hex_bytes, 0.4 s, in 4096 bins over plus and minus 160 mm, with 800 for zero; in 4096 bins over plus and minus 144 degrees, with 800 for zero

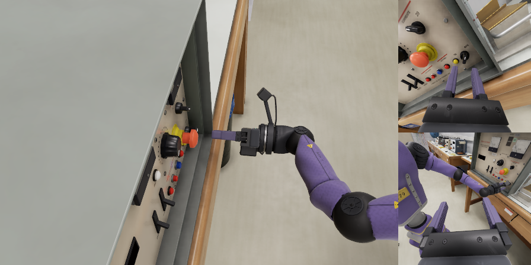R 439 429 622, -63 12 -77, -78 -19 60, 68. L 2 589 538, -99 0 17, 12 71 70, 26. Camera 1563, -5 73 68, 100 7 0

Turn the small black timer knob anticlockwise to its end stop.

8008008008008008000008047F88D6800800800AA0
